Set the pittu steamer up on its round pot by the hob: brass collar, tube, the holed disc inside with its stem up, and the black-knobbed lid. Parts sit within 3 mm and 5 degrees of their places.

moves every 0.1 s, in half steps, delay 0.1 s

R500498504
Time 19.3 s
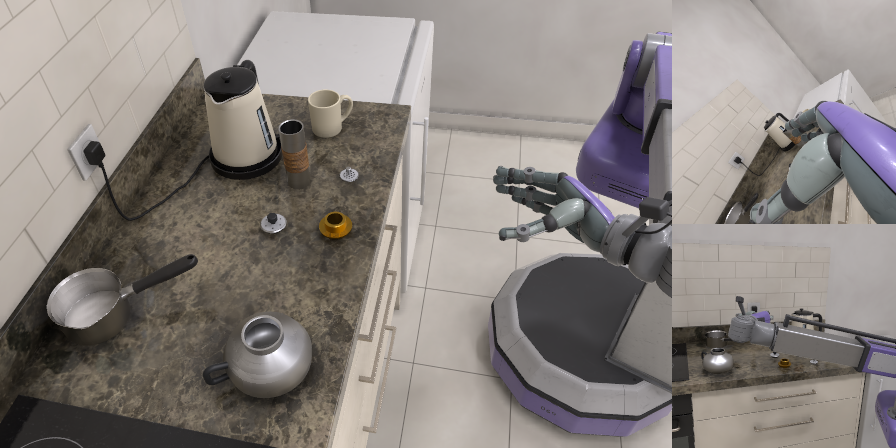C546 R541639397401512512512501599093t515490622i521603619m504605623r487605619l472601598e598642386

B498502500
B493508500
B487516500
B481524501
B475531501
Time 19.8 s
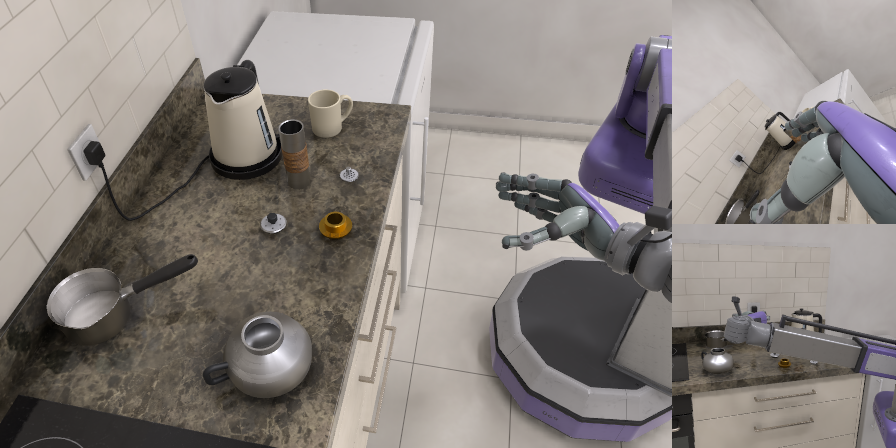C546 R541639390401512512512501599093t515490622i521603619m504605623r487605619l472602598e598642379

B471536501
B469539501
B468541501
B469539501
B470537501
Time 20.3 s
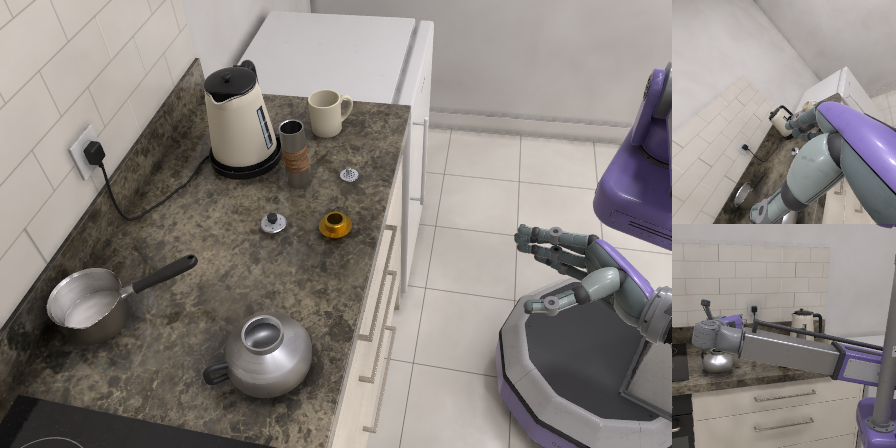C546 R543639364401512512512501599093t515490622i521603619m504605623r487605619l472602598e600642354

B474532501
B479526501
B486518501
B492510500
hold
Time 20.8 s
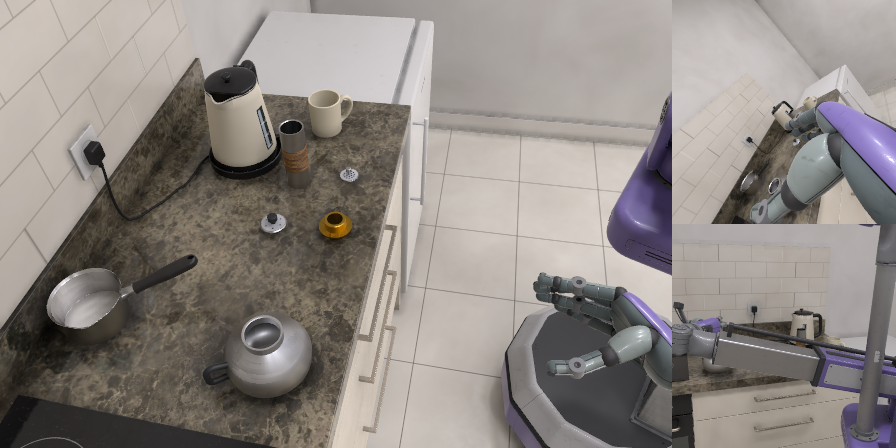C546 R544639349401512511512501599093t515490622i521603619m504605623r487605619l472602598e601641340

hold
hold
hold
hold
Ri499500500m500493501r500498501
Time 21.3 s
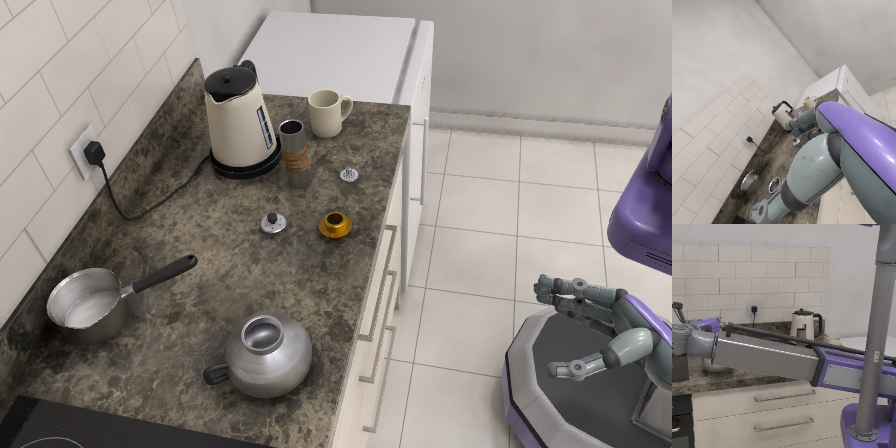C546 R544639348401512511512501599093t515490622i521603619m504605623r487605619l472602598e601642338

Ri497500500m500469498r500479503l500492504
Ri495500500m501450485r500454495l502470507
Rm502447472r503437471l507443492
Rm502465472r504452462l509444472
Ri499500500r503477470l508465469
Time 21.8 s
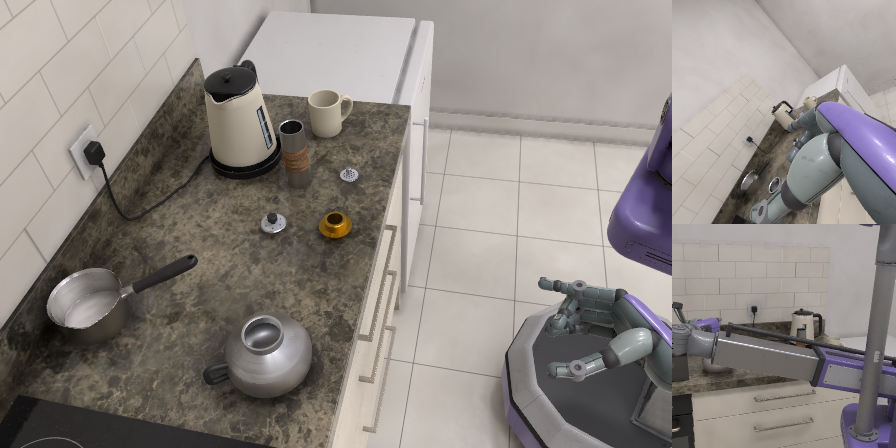C546 R544639348401512511512501599071t515490622i516603619m505548604r489546605l475555601e601642338

Rm501494492r501493486l504488478
Rm500497493
R498498506t500502500i500498501r501498493l501499496
R491502517500496502500t500506500i499495501
R480508532502492502500t500509500i499493502r500499496
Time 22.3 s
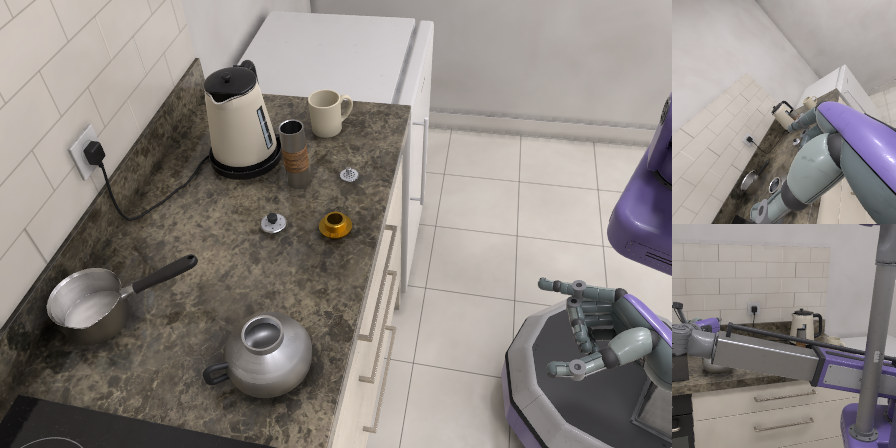C546 R544639349401512511512501599063t515491622i516602619m506537588r491532580l482533571e601642338

R464520555504486506500t500510500i500491502
R449528574505480508500t500510500
R438536591507476510500t500510500i500493502
R435536597507474510500t500504500i500495501
R431540601509472509500t500502500i500495501
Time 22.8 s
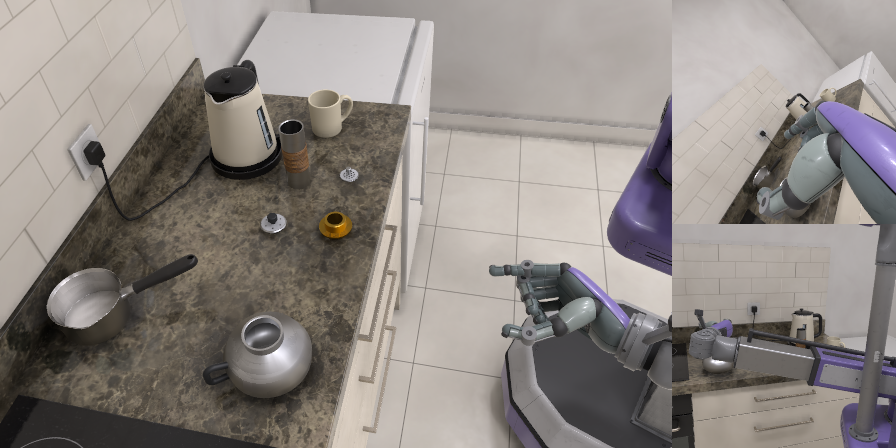C546 R533645363400506497497497600042t515506622i515590622m506537587r491532579l481532571e597650356

R431540601507472508500t500501500i500498500
R431540603507472508500i500498500
R431538603507474508500t500499500i500498500
R431538601509474507500t500501500i500499500
R431538601509474507500
